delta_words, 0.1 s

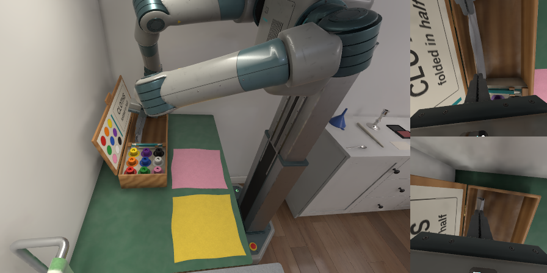R -272 658 938, -27 96 -3, 95 28 12, 2. L -251 658 763, -28 96 -3, 95 28 12, 2. Camera 1546, 8 65 76, 99 -12 0

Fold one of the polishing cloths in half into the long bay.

R right 16 down 11 away 2 tipaway 0 open 1 L right 16 down 11 away 2 open 1
